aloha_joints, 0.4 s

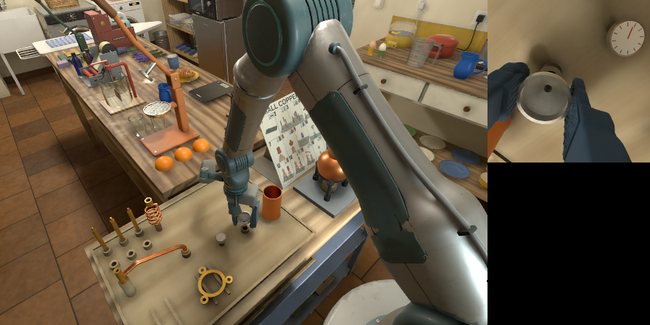R joints 14 48 111 0 21 48, 521 -125 58, 1 0 -100, 89 46 1, 39. Torso joints 312. Base. Camera 148 234 738, 52 -55 -66, -74 -67 -3
[0.249, 0.833, 1.932, 0.002, 0.366, 0.841, 0.44, 0.312, 0.000, 0.000, 0.000]

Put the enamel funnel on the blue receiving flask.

[0.252, 0.820, 1.932, 0.017, 0.385, 0.824, 0.00, 0.312, 0.000, 0.000, 0.000]
